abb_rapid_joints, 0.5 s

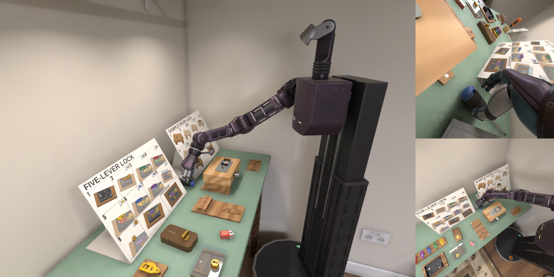R joints 46 19 -48 59 62 -52 -51, 605 -70 46, 20 -9 -98, 40 91 0, 46, tips 12 10 105, 20 68 106, 5 68 105, -8 34 55, -18 33 50. Torso joints 760. Base. Camera 553 947 652, -4 -93 -37, -100 5 -2
MoveAbsJ [46.4,19.0,-47.9,59.3,62.3,-52.0,-51.4], vmax, fine, tool0;
g_MoveTo 45.8;
Set_thumb [12.4,10.1,104.6];
Set_index [20.0,68.4,105.6];
Set_middle [5.4,68.5,105.3];
Set_ring [-8.1,33.6,55.3];
Set_little [-18.0,33.0,49.8];
Set_torso [760.2];
Set_base [0.0,0.0,0.0];

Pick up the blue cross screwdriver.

MoveAbsJ [45.3,17.0,-47.8,54.1,63.1,-48.4,-55.7], vmax, fine, tool0;
g_MoveTo 45.6;
Set_index [20.0,68.6,105.6];
Set_middle [5.4,68.7,105.6];
Set_little [-17.7,32.8,49.6];
Set_base [0.1,0.0,0.0];
